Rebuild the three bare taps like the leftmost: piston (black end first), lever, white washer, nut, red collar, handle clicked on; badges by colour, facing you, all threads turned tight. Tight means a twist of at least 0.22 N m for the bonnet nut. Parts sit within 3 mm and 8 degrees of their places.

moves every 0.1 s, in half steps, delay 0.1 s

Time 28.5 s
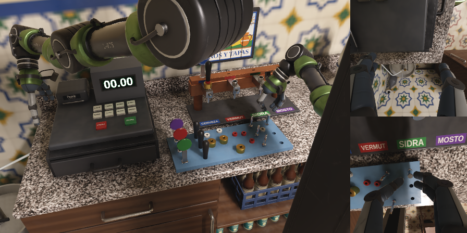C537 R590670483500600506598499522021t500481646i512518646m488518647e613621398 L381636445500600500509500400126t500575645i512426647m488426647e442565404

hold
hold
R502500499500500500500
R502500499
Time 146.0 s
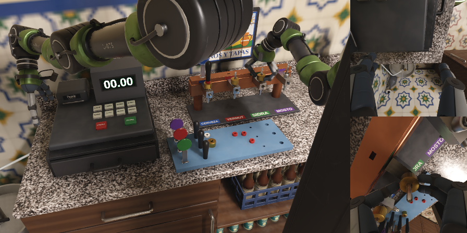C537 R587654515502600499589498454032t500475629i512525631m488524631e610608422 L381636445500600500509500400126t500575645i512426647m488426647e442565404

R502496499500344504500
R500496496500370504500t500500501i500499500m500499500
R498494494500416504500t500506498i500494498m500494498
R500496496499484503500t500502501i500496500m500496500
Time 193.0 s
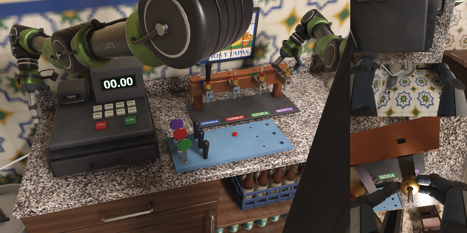C537 R616654523501600500600499504026t500479628i512521630m488522631e624594438 L381636445500600500509500400126t500575645i512426647m488426647e443566404

R501496497501654502500t500508496i500494498m500492497
R501496497503656501500m500492497
R501496497503656501500
R499496498504646500500t500507497i500495498m500494497
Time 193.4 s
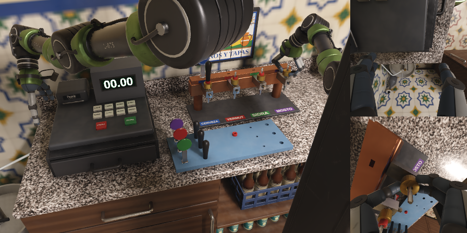C537 R617654523501600498568498427025t500479628i512521630m488522631e621606426 L381636445500600500509500400126t500575645i512426647m488426647e442565404

R499496498505608502500t500502499i500499499m500498499
R499496498504554500500t500499500i500501500m500501500
R498496496503478501500t500498500i500502500m500503500
R498498496502414499500t500498500i500503500m500504500
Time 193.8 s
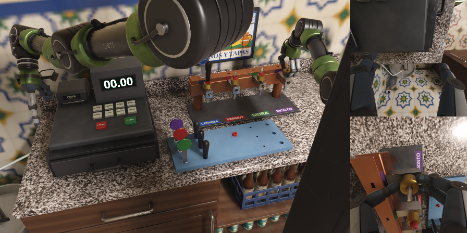C537 R617654523500600499521499402028t500477629i512522630m488522631e617610420 L381636445500600500509500400126t500575645i512426647m488426647e443565404

R501500497502372499500m500503500
R502500499503354501500
R502498499502348504500t500500499
R503496501502346504500
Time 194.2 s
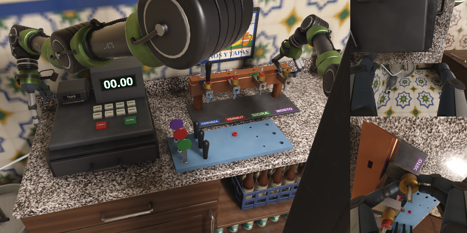C537 R616654522501600499578498437032t500476629i512524630m488525631e620607424 L381636445500600500509500400126t500575645i512426647m488426647e442565404

R502496499502346504500
R499496498502354504500t500503501i500496501m500496500
R498494496500392504500t500502500i500498500m500497499
R498494494499446503500t500511495i500491497m500491496
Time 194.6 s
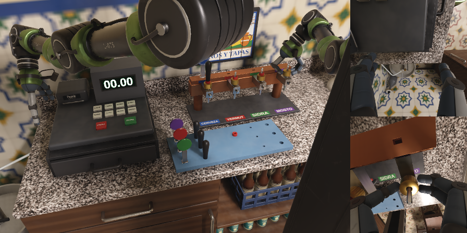C537 R616654523501600500599499517030t500476629i512523630m488524631e623595437 L381636445500600500509500400126t500575645i512426647m488426647e442565404

R500496496500522500500t500516490i500488494m500487494
R501498497500586500500t500512494i500491496m500490496
R501496497500628500500t500509496i500492497
R501496497501648502500t500508497m500491497
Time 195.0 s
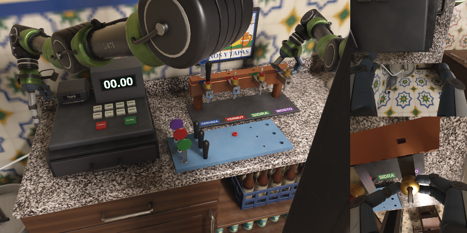C537 R616654523501600500600499504025t500480627i512521630m488523630e623594438 L381636445500600500509500400126t500575645i512426647m488426647e443566404

R501496497502654504500t500509496m500490496
R501496497503656503500t500510496i500491497
R500496496503654501500t500511495i500491496m500490496
R499496498503646501500t500508496i500494497m500493497
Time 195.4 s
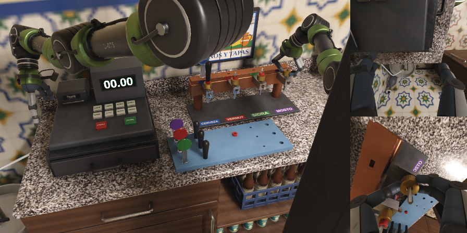C537 R617654523501600498568498427025t500479628i512521630m488522630e621606426 L381636445500600500509500400126t500575645i512426647m488426647e442565404

R499496498504608500500t500503499i500498499m500498499
R499496498504554500500t500499500i500501500m500501500
R498496496504480500500t500498500i500502500m500503500
R498498496502416499500t500498500i500503500
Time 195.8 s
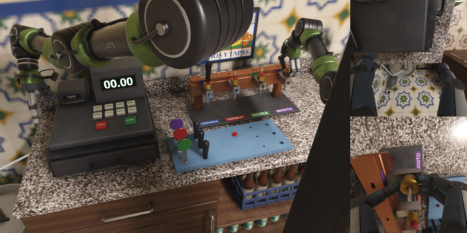C537 R617654523500600499521499402027t500478628i512521630m488522630e617610420 L381636445500600500509500400126t500575645i512426647m488426647e443565404

R501500497502372499500
R502500499501354502500t500500499
R502498499502348504500
R502496499502346504500
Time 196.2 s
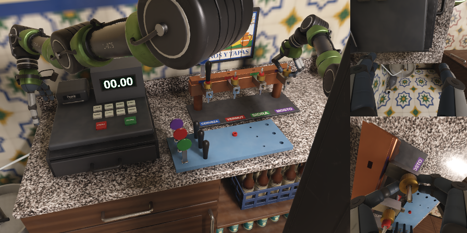C537 R616654522501600499570498429031t500476628i512524630m488525630e620607424 L381636445500600500509500400126t500575645i512426647m488426647e442565404

R500496500502344504500
R499494498502352504500t500502502i500496500m500496500
R498494496500392504500t500501500i500498499m500498499
R498494494499446503500t500511495i500491496m500491496
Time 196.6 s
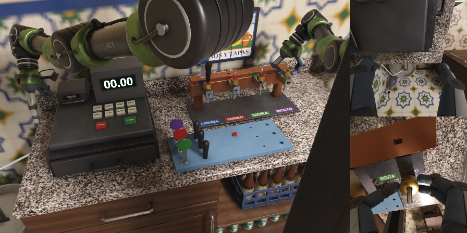C537 R616654523501600500599499517030t500476628i512523630m488523630e623595438 L381636445500600500509500400126t500575645i512426647m488426647e442565404

R500496496501522502500t500517490i500487494m500487494
R501498497500586500500t500512493i500490496m500489495
R501498497500630500500t500510495i500491496m500490496
R501496497501648502500t500507497i500493498m500492497
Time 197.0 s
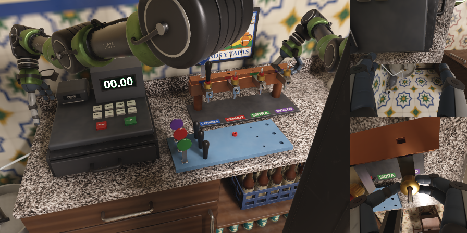C537 R616654523501600500600499504025t500479627i512521629m488522630e623594438 L381636445500600500509500400126t500575645i512426647m488426647e443566404

R501496497501654502500t500508496i500493497m500491496
R501496497502654504500t500509495i500492496
R501496497503654501500t500510495i500491496m500490496
R499496498504646500500t500512494i500489495m500488495
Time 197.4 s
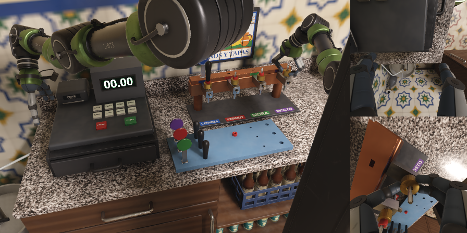C537 R617654523501600498568498427025t500479627i512521630m488522630e621606426 L381636445500600500509500400126t500575645i512426647m488426647e442565404

R499496498504606500500t500511495i500489496
R499496498507560501500i500490496m500489496
hold
Rt500510496i500491496m500490496
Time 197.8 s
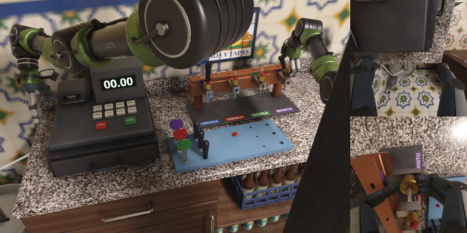C537 R617654523499600499519499402025t500479628i512521630m488521630e617610420 L381636445500600500509500400126t500575645i512426647m488426647e443565404

Rm500491496
Rt500509496i500492496
R499498498500502500500t500505498i500496498m500496498
Rt500500499i500499500m500499500
R499498498499476498500t500498500i500501500m500501500
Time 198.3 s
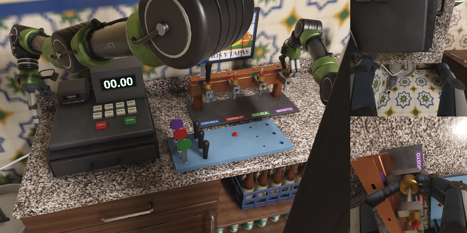C537 R617654523499600500517500401026t500478628i512521630m488522630e617610419 L382636445500600500509500400126t500575645i512426647m488426647e442565404

R498498496499430498500t500497500i500503500m500503500
R498498496500386500500
R499498498501360502500
R502498499502350504500
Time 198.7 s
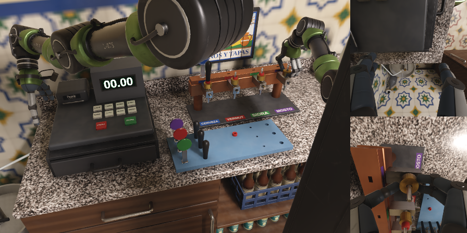C537 R616654522501600499545498411031t500475628i512523630m488524630e619609421 L381636445500600500509500400126t500575645i512426647m488426647e442565404

R503498501503346503500
R502496499502346504500
R500496500502346504500i500501500
R499494498502370504500t500499501i500499500
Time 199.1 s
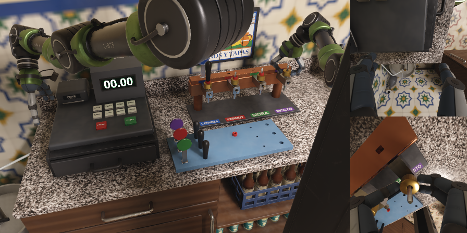C537 R616654522501600499597499476032t500475628i512524630m488525630e623600432 L381636445500600500509500400126t500575645i512426647m488426647e442565404

R498494496500416504500t500506498i500494498m500494498
R499496494499484503500t500502501i500497500m500497500
R500498496500556500500t500507497i500495498m500494498
R501498497500610500500t500513492i500490495m500489495
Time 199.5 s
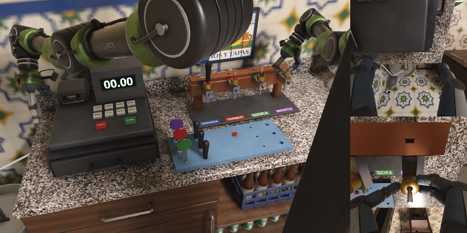C537 R616654523500600500596500529028t500478628i512522630m488523630e624590441 L381636445500600500509500400126t500575645i512426647m488426647e443565404

R501498497500640500500t500518488i500486493m500484492
R501496497501652502500t500515491i500488495m500487494
R500496496501654502500t500515492i500487495m500486494
R500496496503656501500t500514493i500488495
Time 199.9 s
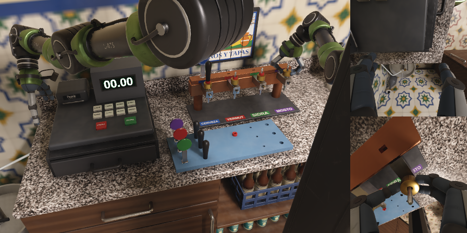C537 R617654523501600499593498463025t500479627i512521629m488522630e622602430 L381636445500600500509500400126t500575645i512426647m488426647e442566404

R498496496503654501500t500513494m500487495
R498494496505630502500t500507497i500494498m500494498
R497494499507584501500t500500499i500501500m500501500
R497496497504516500500t500499500i500502500m500502500
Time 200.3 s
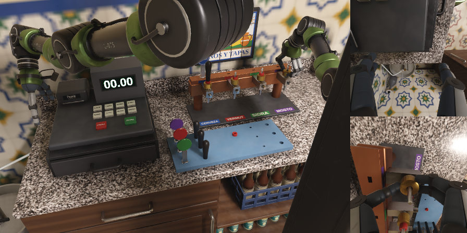C537 R617654523500600497534498406025t500479627i512520630m488522630e618609421 L381636445500600500509500400126t500575645i512426647m488426647e443565404

R497496497502444499500t500498500i500503500m500503500
R498498496502390499500t500499499
R502498499503362501500t500500499
R503498501503350503500i500500499
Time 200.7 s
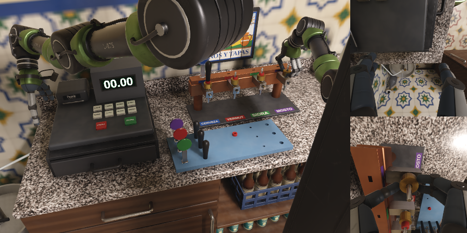C537 R616654522501600498545498411031t500476628i512523630m488524630e619609422 L381636445500600500509500400126t500575645i512426647m488426647e442565404

R503496501502346504500
R502496499502346504500
R501496497502346504500
R498496496502372504500t500502502i500497501m500496500
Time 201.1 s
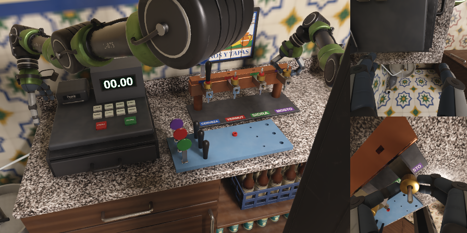C537 R616654522501600499597499476031t500476627i512523629m488525631e623600432 L381636445500600500509500400126t500575645i512426647m488426647e442565404

R498494496500416504500t500503500i500497500m500496498
R500496496499484503500t500515493i500488496m500487494
R501496497500556500500t500523483i500481490m500480489
R501498497500610500500t500520486i500483491m500481491
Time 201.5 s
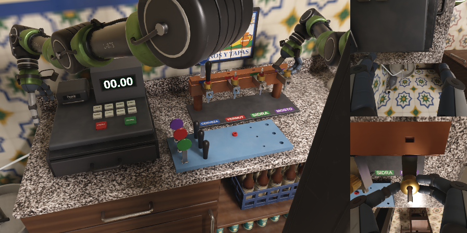C537 R616654523500600500596500530027t500478628i512522630m488523630e624590441 L381636445500600500509500400126t500575645i512426647m488426647e443565404

R501496497500640500500t500518489i500484492m500482492
R501496497501650502500t500514493i500487494m500485494
R501496497502654504500t500512495i500489496m500487495
R500496496503656503500t500512494i500488495m500486494
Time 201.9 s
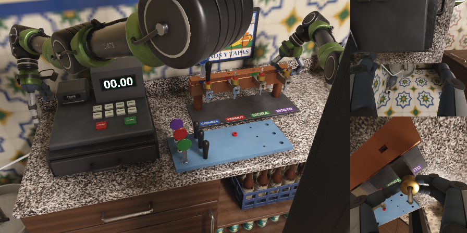C537 R617654523502600499596498473025t500480626i512521630m488522630e622602430 L381636445500600500509500400126t500575645i512426647m488426647e442566404

R500496496503656503500
R499496498505630502500t500507497i500494497m500493497
R497496499505584502500t500501500i500501500m500501500
R497496497504516500500t500499500i500502500m500502500
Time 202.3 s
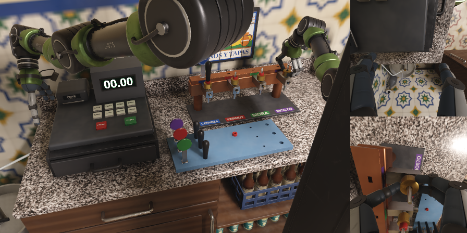C537 R617654523500600498533498406025t500479627i512520630m488522631e618609421 L381636445500600500509500400126t500575645i512426647m488426647e443565404

R498498496502444499500t500498500i500503500m500503500
R498498496502390499500t500499499
R501500497503360501500t500500499
R502498499503350501500
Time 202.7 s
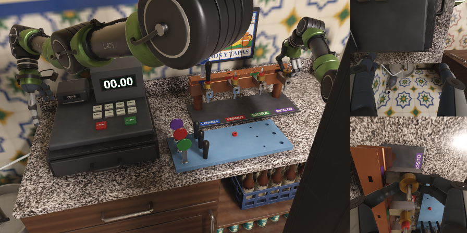C537 R616654522501600499545498411031t500476628i512523630m488524631e619609421 L381636445500600500509500400126t500575645i512426647m488426647e442565404

R503496501502346504500
R502496499502346504500
R500496500502346504500
R499496498502372504500t500498502m500499500
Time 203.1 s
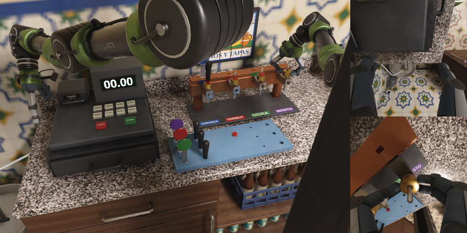C537 R616654522501600499597498476031t500476627i512524630m488525631e623600432 L381636445500600500509500400126t500575645i512426647m488426647e442565404

R498494496500416504500t500509497i500492497m500491497
R500496496499484503500t500519489i500484492m500483492
R501496497500556500500t500525482i500479489m500478488
R501496497500610500500t500520486i500482491m500481490
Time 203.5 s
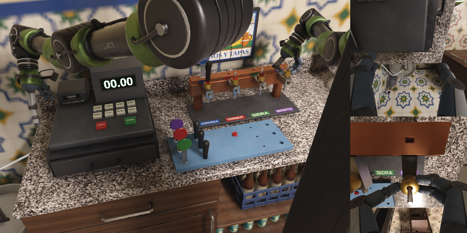C537 R616654523500600500596500529026t500479627i512521629m488522630e624590441 L381636445500600500509500400126t500575645i512426647m488426647e443565404

R500496496500640500500t500518490i500484493m500482492
R500496496501650502500t500514493i500487495m500485494
R500496496502654504500t500512494i500488495m500487494
R500496496503656503500t500513494
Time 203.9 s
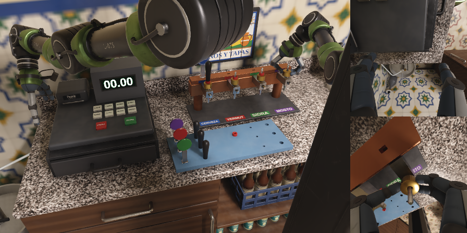C537 R617654523502600499593498463025t500480626i512521630m488522630e622602430 L381636445500600500509500400126t500575645i512426647m488426647e442566404

R498496496503656503500t500512494i500489495
R498496496505628502500t500512495i500490496m500488495
R497496497505582502500t500511495m500489495
Rt500510495i500491496m500490495
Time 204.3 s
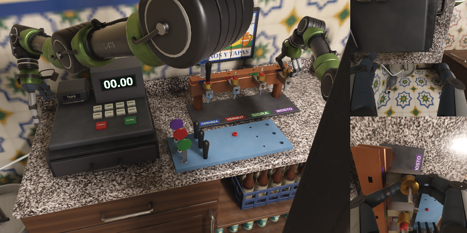C537 R617654523500600498534498406025t500479627i512520630m488522631e618609421 L381636445500600500509500400126t500575645i512426647m488426647e443565404

R497496499t500510496i500492497
Rt500509496m500491496
Ri500493497
Rt500506497i500494498m500493497
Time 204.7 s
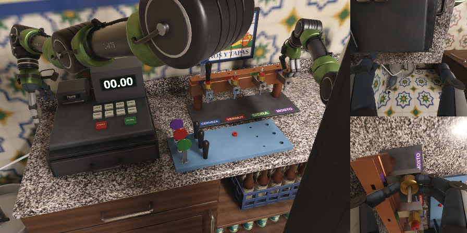C537 R617654523500600499517499401025t500479628i512520630m488522631e617610420 L382636445500600500509500400126t500575645i512426647m488426647e443565404

R497496497502502499500t500502499i500498499m500498499
R497496497502496499500t500499500i500501500m500501500
R497498497500454500500t500498500i500502500m500502500
R498498496500406500500t500498500i500502500m500503500
R499500498500370500500
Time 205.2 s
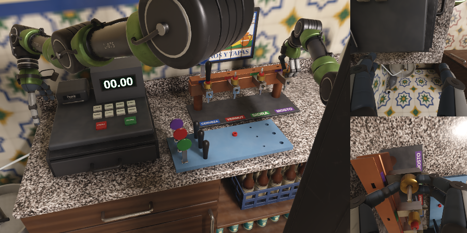C537 R617653523500600500523500403029t500477628i512522630m488523631e617610420 L381636445500600500509500400126t500575645i512426647m488426647e442565404

R502498499503354501500
R502498499502348504500
R503496501502346504500
R500496500502344504500i500500499
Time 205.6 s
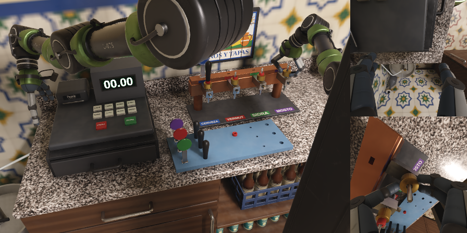C537 R616654522501600499584498445032t500476628i512524631m488525631e621605427 L381636445500600500509500400126t500575645i512426647m488426647e442565404

R499496498502352504500t500502502i500497500m500495500
R498494496500392504500t500504499i500496499m500495498
R498494494499446503500t500514492i500488495m500488494
R500496496500522500500t500522484i500483491m500482490
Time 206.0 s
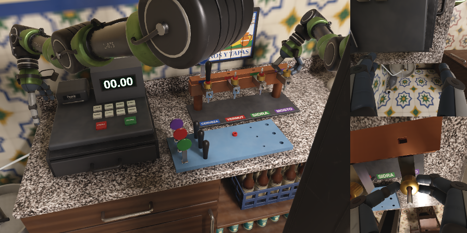C537 R616654523501600500597499523028t500477629i512522630m488523631e624591440 L381636445500600500509500400126t500575645i512426647m488426647e442565404

R501496497500586500500t500518488i500485492m500485492
R502496495500630500500t500514493i500487495m500486495
R502496495501648502500t500513494m500487495
R500496496502654504500
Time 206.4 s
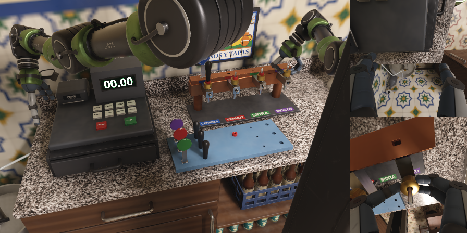C537 R616654523502600500600498494025t500479626i512521629m488522630e623597435 L381636445500600500509500400126t500575645i512426647m488426647e443566404

R500496496502656504500t500513494i500488495
R498496496503656503500t500512495i500490495m500489495
R498496496505648502500t500509497i500493497m500492497
R497496497505608502500t500503499i500497499m500497499
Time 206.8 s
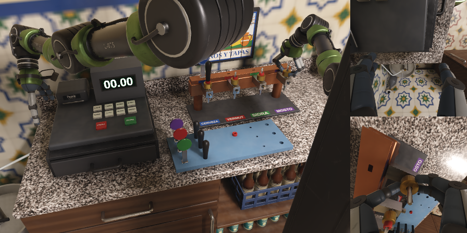C537 R617654523501600498560497420025t500479627i512520630m488521630e620607424 L381636445500600500509500400126t500575645i512426647m488426647e442566404

R497496497505556502500t500500499i500501500m500501500
R497496497503480501500t500498499i500502500m500502500
R497498497502416499500t500498499i500503500m500503500
R499498498502374499500
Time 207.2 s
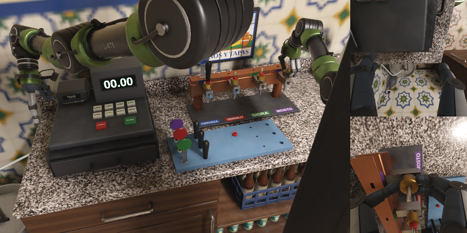C537 R617654523499600499524499403028t500476628i512521631m488522631e618610420 L381636445500600500509500400126t500575645i512426647m488426647e443565404

R502498499503354501500
R503498501503348503500
R503496501502346504500
R500496500502346504500t500501500
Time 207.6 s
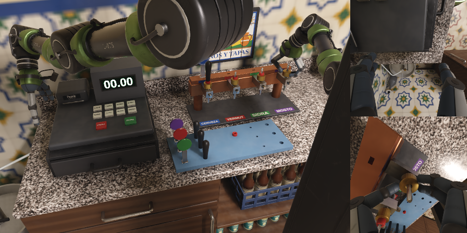C537 R616654522501600499584498446032t500475627i512523631m488525631e621605427 L381636445500600500509500400126t500575645i512426647m488426647e442565404

R499494498502352504500t500502502i500497500m500496500
R498494496500392504500
R498494494499446503500t500503502
R500496496501522502500t500503498i500497498m500496498
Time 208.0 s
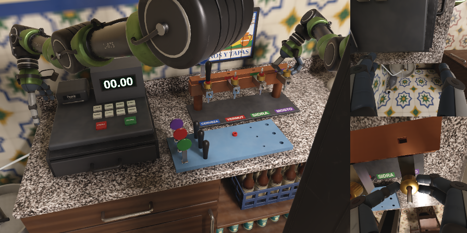C537 R616654523501600500597499523029t500476629i512522631m488523631e624592440 L381636445500600500509500400126t500575645i512426647m488426647e442565404

R501498497500586500500t500510494i500492496m500491495
R501498497500628500500t500512492i500489495m500489494
R501498497500648500500t500510494i500492496m500491495
R501496497501654502500t500511495i500490497m500489496
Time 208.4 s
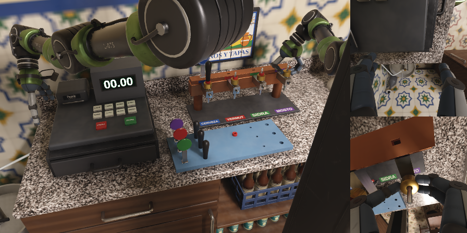C537 R617654523501600500600499494026t500479628i512520630m488522630e623597435 L381636445500600500509500400126t500575645i512426647m488426647e442566404

R498496496503654503500t500510495
R498496496503654503500i500491497m500490496
R498496496504646500500t500508497i500493498m500493497
R497496499504608500500t500503499i500498499m500498499
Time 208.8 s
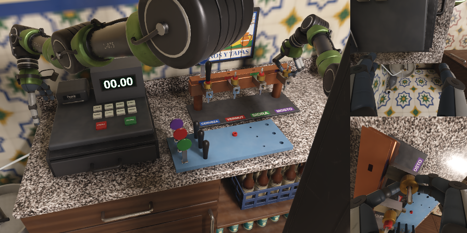C537 R617654523501600498560498420025t500478628i512520630m488521631e620608423 L381636445500600500509500400126t500575645i512426647m488426647e442565404

R497496499504554500500t500499500i500501500m500501500
R497496499503480501500t500498500i500502500m500503500
R499498498502416499500i500503500
R501498497502372499500t500499499
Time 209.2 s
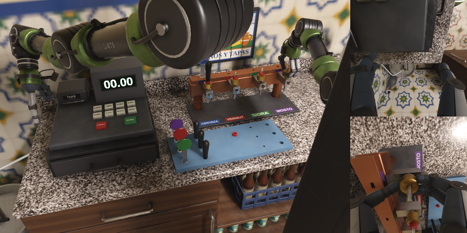C537 R617654523500600499524499403028t500476628i512521630m488522631e617610420 L381636445500600500509500400126t500575645i512426647m488426647e443565404

R502498499503354501500i500501499
R502498499502348504500
R502496499502346504500
R500496500502344504500
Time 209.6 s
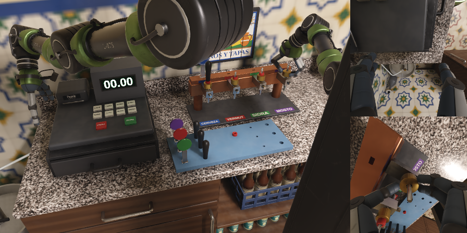C537 R616654522501600499584498446031t500475628i512524630m488524631e621605427 L381636445500600500509500400126t500575645i512426647m488426647e442565404

R499496498502352504500t500502502i500497501m500496500
R498494496500392504500
R498494494499446503500t500503502
R500496496501522502500t500509495i500493497m500492496
